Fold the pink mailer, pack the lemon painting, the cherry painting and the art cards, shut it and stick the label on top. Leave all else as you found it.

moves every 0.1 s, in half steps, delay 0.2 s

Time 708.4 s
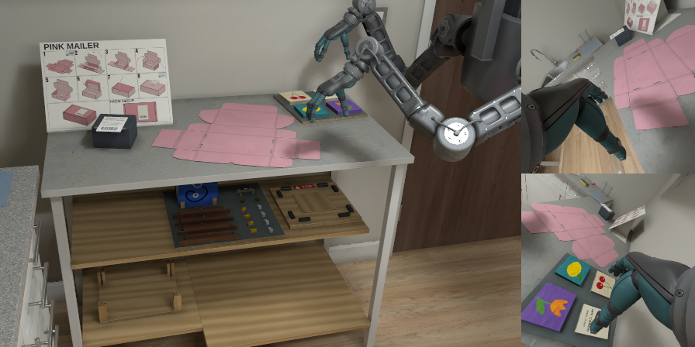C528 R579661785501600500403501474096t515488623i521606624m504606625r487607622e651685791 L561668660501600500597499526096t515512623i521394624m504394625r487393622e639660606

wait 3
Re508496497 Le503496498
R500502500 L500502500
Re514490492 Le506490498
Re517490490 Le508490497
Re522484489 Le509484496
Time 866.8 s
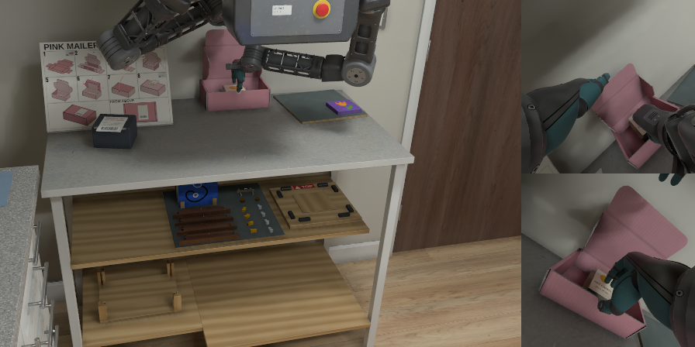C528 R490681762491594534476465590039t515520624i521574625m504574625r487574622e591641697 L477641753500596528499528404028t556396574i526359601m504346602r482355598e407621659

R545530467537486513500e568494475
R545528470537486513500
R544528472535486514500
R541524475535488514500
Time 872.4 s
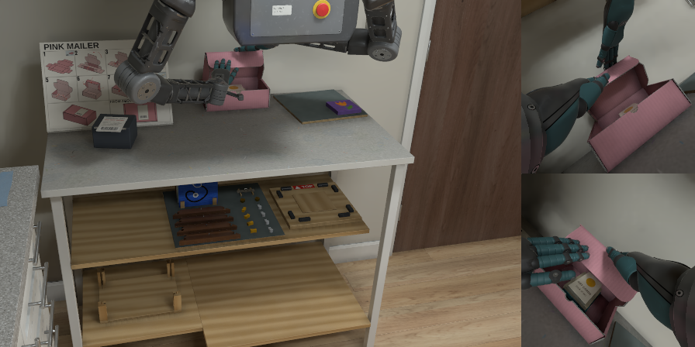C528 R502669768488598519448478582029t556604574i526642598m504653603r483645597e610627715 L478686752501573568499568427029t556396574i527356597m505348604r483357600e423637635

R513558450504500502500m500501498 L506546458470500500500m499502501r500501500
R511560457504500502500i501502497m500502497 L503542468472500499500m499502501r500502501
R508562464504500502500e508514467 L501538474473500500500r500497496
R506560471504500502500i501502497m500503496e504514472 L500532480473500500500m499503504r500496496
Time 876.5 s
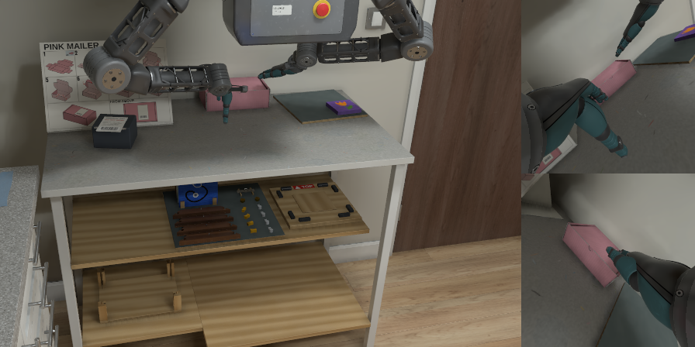C528 R525684749492599511441487580029t556604574i527644597m504654602r483645597e631619705 L481684705500596526499526404096t516511623i521398625m504395625r487394621e408622615

R535480534486468481500 L427480422506500501500t500495500i500510500m500512500r500511500e435398469
R535482537487466482500 L430480422506500501500i500513500m500512500r500512500e441392477
R534482542487464485500 L430480422507498500500t500498498i500513500m500512500r500512500e447390492
R534486542488462487500 L429482423t500490500i500512500m500512500r500512500
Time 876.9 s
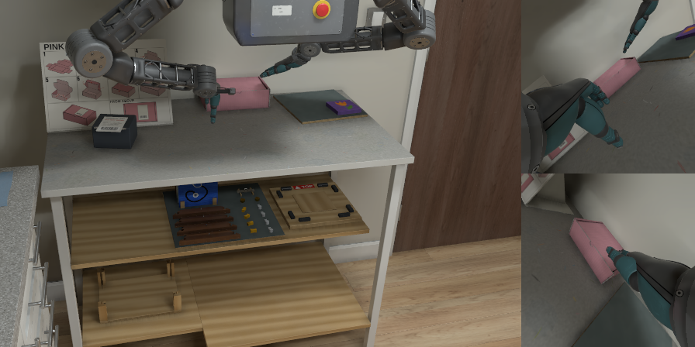C528 R532680754503600502426501567029t556604574i527644597m504654602r483645597e634609714 L469681691500596529499529404068t515495625i521413625m504412625r487411622e395603609

R534488547490462490500 L427484425504498499500t500488500i500505500m500511500r500511500
R530492547491462494500 L425486429506500501500t500489500i500505500m500505500r500505500
R531496552492462496500 L421488429507498500500t500490500m500504500r500504500
R528500554494460502500 L418490433506498501500t500497500i500505500
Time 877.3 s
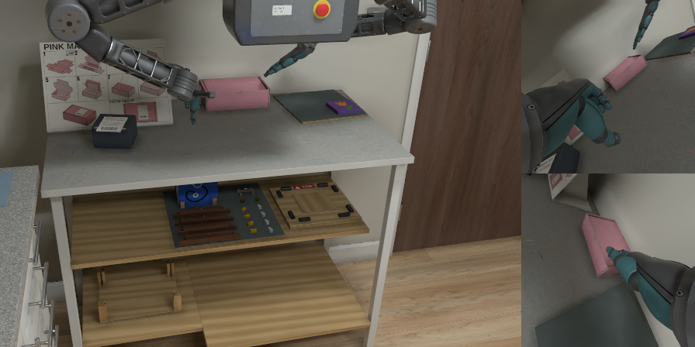C528 R538678763511599497411511545029t556604574i527644597m504654602r483645597e634601720 L454677676500594534500534406045t515486625i521426625m504426625r487426622e386581612

R525504554498460507500 L415490436506498501500t501489498i500509498m500506499
R522510553498460511500 L413494440506498501500t500496499i500502500m500501500
R521514552501462514500 L410494442507498500500t500488498i500504499m500503499
R518518551503464520500 L410496445t499502501i500495501m500498501
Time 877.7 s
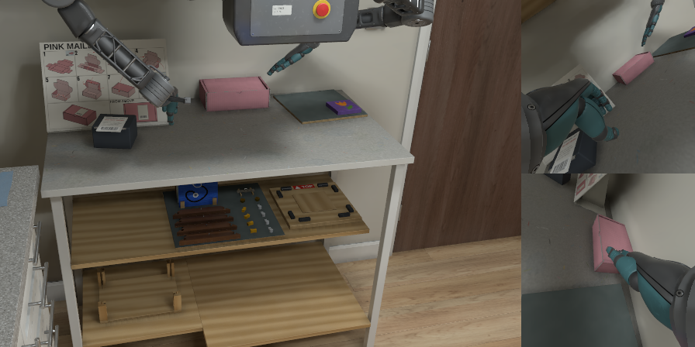C528 R544678774510599497402511519029t556604574i527644597m504654602r483645597e631600724 L438674663500593538500538407030t516477624i521433624m504431625r487428622e383566618

R516524548504466522500 L411496444506498501500
R509520536504474519500 L432498458
L466500478503500500500m500499500
R502502503
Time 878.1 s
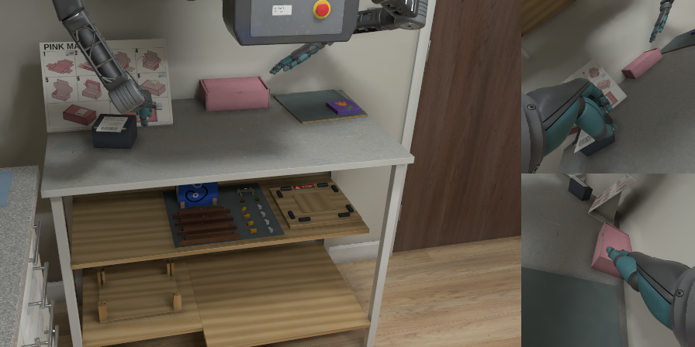C528 R547682784497600499400497495029t556604574i527644597m504654602r483645597e626605725 L420673652499591542501542409031t515476624i521430625m504430626r487428622e382560622

L500500500
R500500500500500500500
hold
R500500500
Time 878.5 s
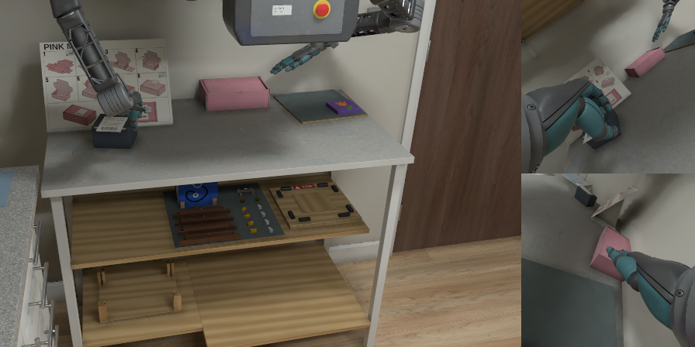C528 R547683785494600500400494492029t556604574i527644597m504654602r483645597e625605725 L418673650500591542501542409033t515477624i521429625m504429625r487428622e382559622

B500501500
B500511500
B501526500
B501542500
B500551501
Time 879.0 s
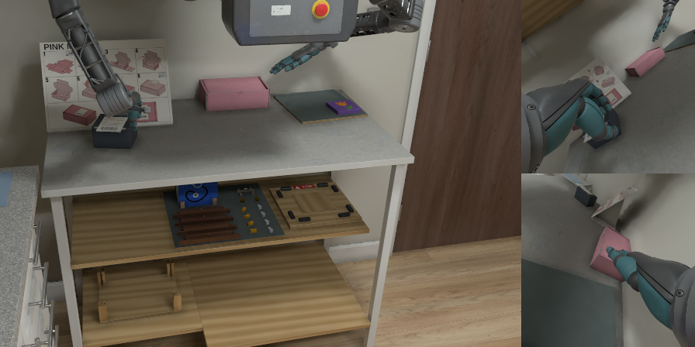C528 R544683785495600500400495492029t556604574i527644597m504654602r483645597e621605724 L415673649500591542501542409033t515477624i521429625m504429625r487428622e378559622

B500550501
B501540500
B500523500
hold
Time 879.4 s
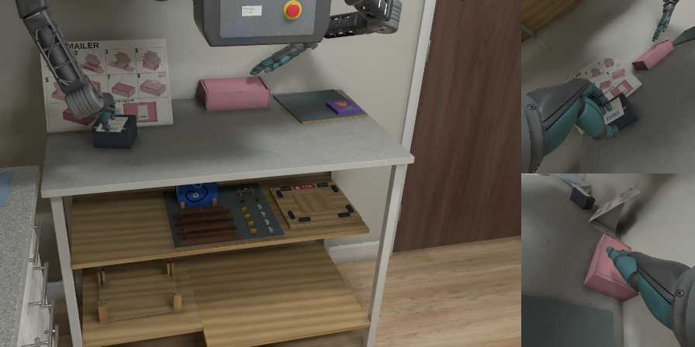C528 R524683780494600500400494492029t556604574i527644597m504654602r483645597e603605720 L395673644499591542501542409033t515477624i521429625m504429625r487428622e360559617

hold
hold
hold
hold
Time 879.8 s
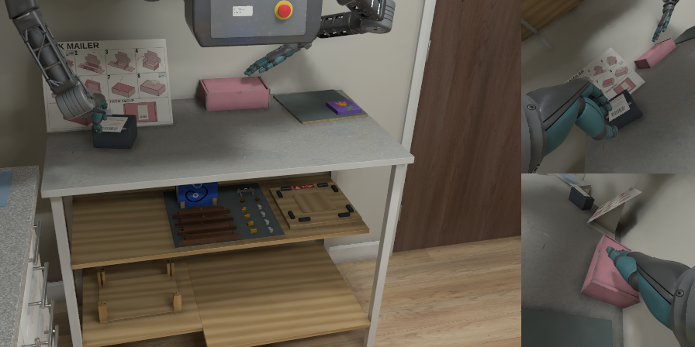C528 R523683779495600500400495492029t556604574i527644597m504654602r483645597e601605719 L394673644500591542501542409033t515477624i521429625m504429625r487428622e358559616

hold
L495522514517500500500
L493546528533502501500
L493558538542502499500
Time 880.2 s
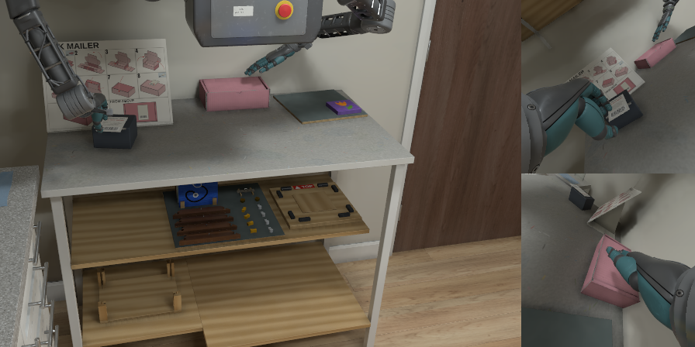C528 R522683779494600500400494492029t556604574i527644597m504654602r483645597e601605719 L393674645499589545501545411033t515477624i521429625m504429625r487428622e358561614

L492554543540502500500
L494544556532500499500
L497536567522500499500
L498522568510500500500
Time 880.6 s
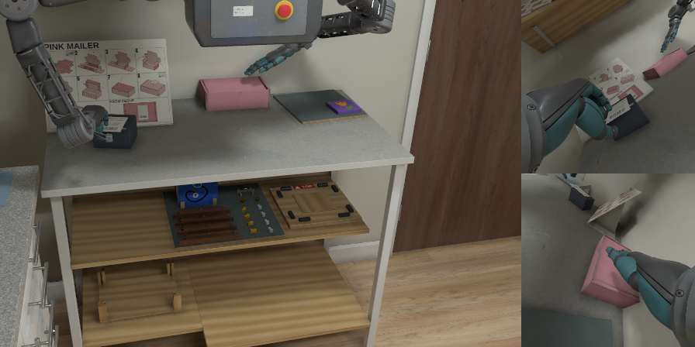C528 R523683779495600500400495492029t556604574i527644597m504654602r483645597e601605719 L392684654500574567500567426033t515477624i521429625m504429625r487428622e363581603

L499512556
L500504530
hold
L500500500
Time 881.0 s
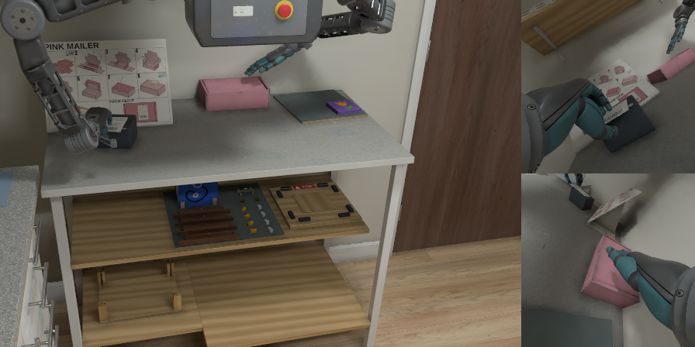C528 R522683779495600500400495492029t556604574i527644597m504654602r483645597e601605719 L392687665501571571500571429033t515477624i521429625m504429625r487428622e364587603

Lt500494500i500505500m500505500r500505500
hold
Li500505500m500505500r500505500
Lt500495500i500505500m500505500r500505500
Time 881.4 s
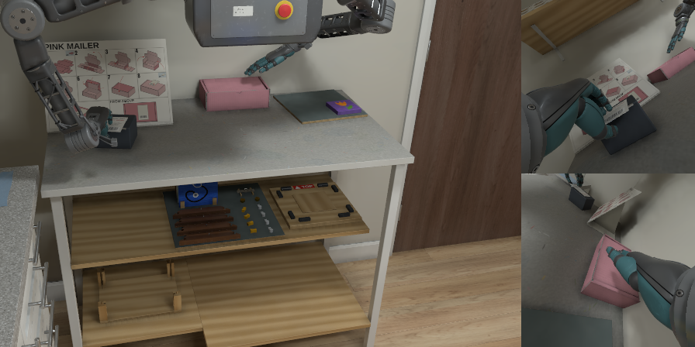C528 R522683779494600500400494492029t556604574i527644597m504654602r483645597e601605719 L392687665500571571500571429026t515473624i521433625m504432625r487432622e364587603

Lt500496500i500505500m500505500r500505500
Lt500496500i500505500m500505500r500505500
Lt500496500i500505500m500506500r500506500
Lt500496500i500505500m500505500r500505500
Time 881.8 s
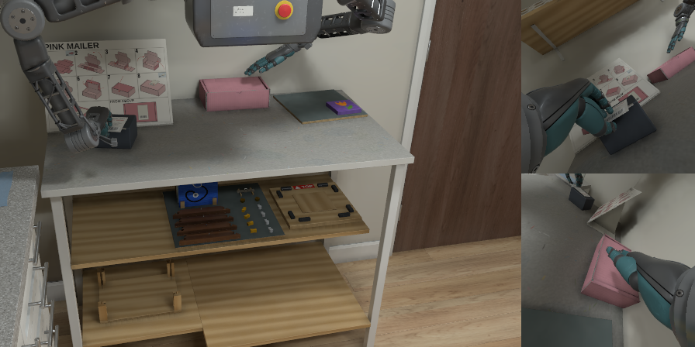C528 R522683779494600500400494492029t556604574i527644597m504654602r483645597e601605719 L392687665500571571500571429015t515468624i521438625m504438625r487438622e364587603

Lt500495500i500505500m500506500r500506500
Lt500495500i500505500m500501500r500506500
Lt500494500r500506500
Lt501494498i500503499m501504498
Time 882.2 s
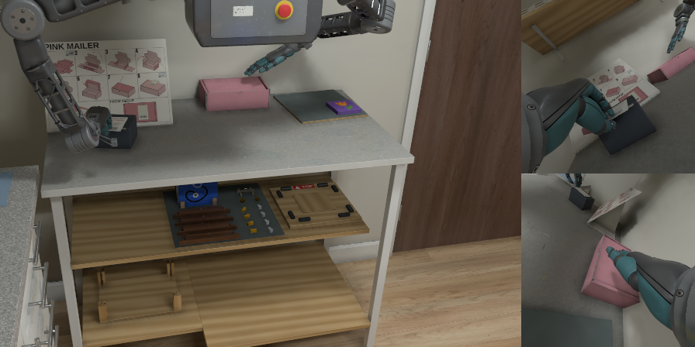C528 R522683779494600500400494492029t556604574i527644597m504654602r483645597e601605719 L392687665500571571500571429009t515466625i521443626m504441627r487445622e364587603

L501500502t501491497i500505498r500502499
L500492500r500503499
L500482497t501491497i500505498m500505498
L500476497500500500500i500506498r501503499
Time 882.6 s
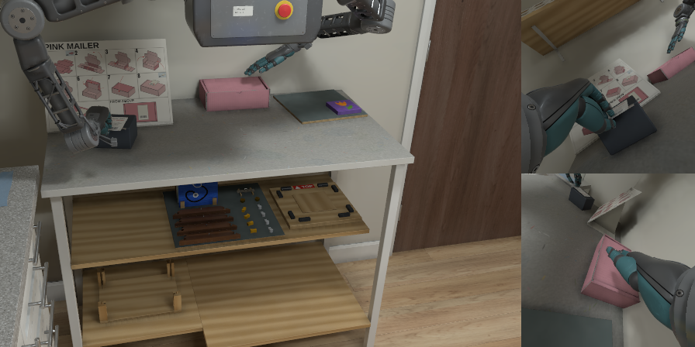C528 R522683779494600500400494492029t556604574i527644597m504654602r483645597e601605719 L392687665500571571500571429003t515462624i521444626m504443625r487447622e364586603

L501468492r501504498
L501442484497500500500t500495498i499506498m500503499r500502499
L501414477494500499500t500494498
L498402464487500500500t501493498i499506498m500503499
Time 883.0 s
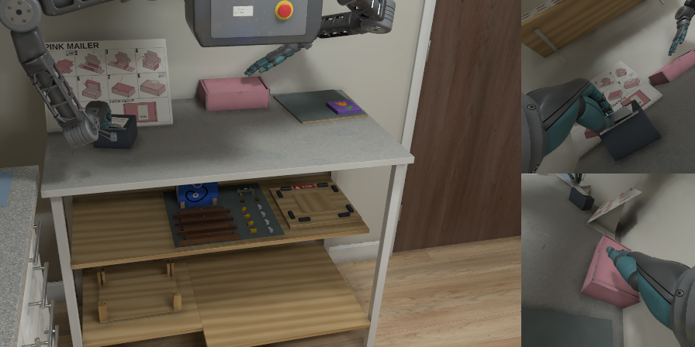C528 R523683779495600500400495492029t556604574i527644597m504654602r483645597e601605719 L392679664500571570500570429000t515459623i521447625m504446624r488451621e361579606

L501410457483500500500t501492498
L500442470487500500500t501491497i500507497m500504499
hold
L502498499500500500500
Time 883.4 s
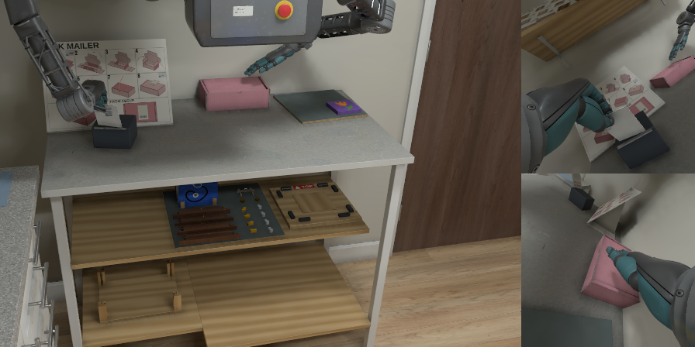C528 R522683779494600500400494492029t556604574i527644597m504654602r483645597e601605719 L392663657500578563500563422000t515458623i521447625m504447625r487451621e358559616

Lt500495498i499505498
hold
Lm501503499 B500495500
B500483500
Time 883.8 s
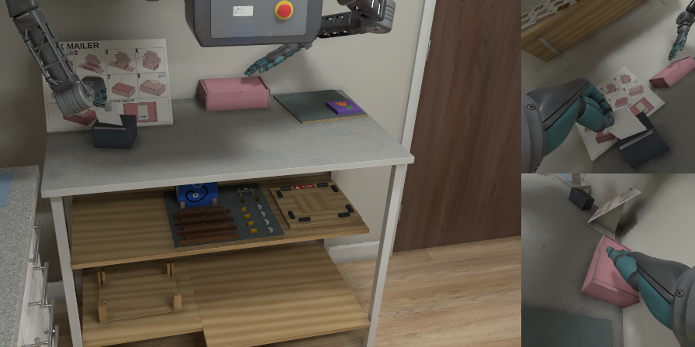C528 R522683779494600500400494492029t556604574i527644597m504654602r483645597e601605719 L392662656500578563500563422000t515459623i520448625m504447625r487451621e358558616

B500466500
B500454500
B500451500
B499460500
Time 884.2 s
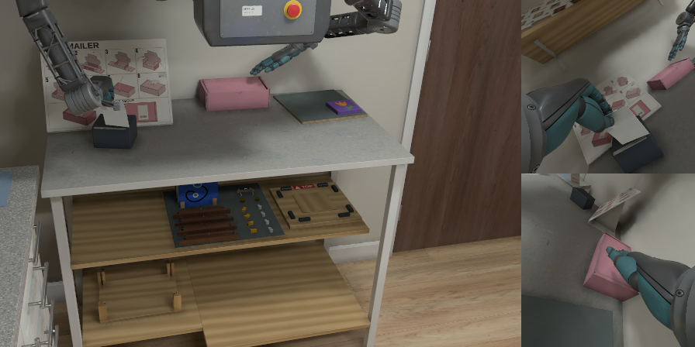C528 R533683782495600500400495492029t556604574i527644597m504654602r483645597e612605722 L403662659500578563500563422000t515459623i520448624m505447625r487451621e369558619

B499476500
hold
hold
hold
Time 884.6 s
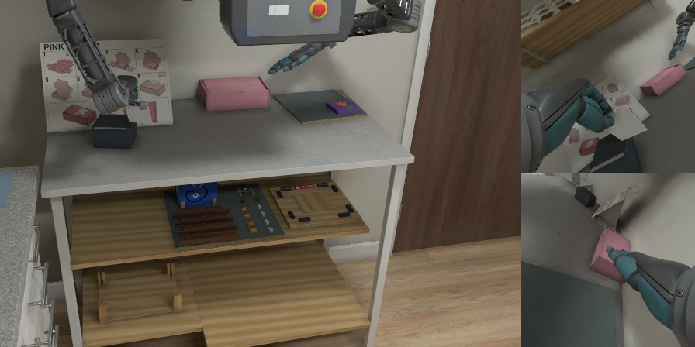C528 R545683785495600500400494492029t556604574i527644597m504654602r483645597e623605725 L414662662500578563500563422000t515459623i520448624m505447625r487451621e380559622

hold
hold
hold
L525494537500494500500
L547488574500488500500
